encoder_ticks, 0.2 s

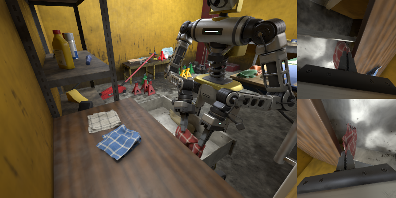R joints 28 -1 -65 86 13 -63 -30, 406 159 842, 41 46 -78, -88 -3 -48, 3. L joints -7 26 -9 118 16 -78 -70, 405 261 838, 47 0 -88, 88 2 47, 3. Torso joints 483. Base. Camera 809 517 1269, -45 -76 -46, -85 52 -2
2366,2033,1312,3027,2192,1336,1703,3,1969,2339,1948,3388,2225,1161,1255,3,483,0,0,2048

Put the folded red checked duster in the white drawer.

2343,2036,1305,3027,2200,1332,1710,2,1941,2339,1947,3389,2226,1155,1256,0,483,0,0,2048
